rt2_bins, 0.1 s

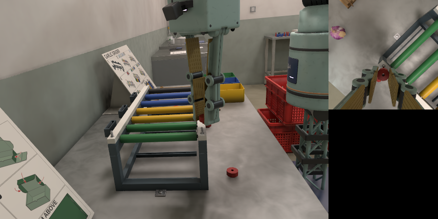R 582 782 185, 0 0 -100, 60 -80 0, 25. Base. Camera 599 1302 372, 13 -94 -32, -99 -10 -9

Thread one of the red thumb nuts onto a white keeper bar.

0 128 129 128 128 128 128 254 128 128 128
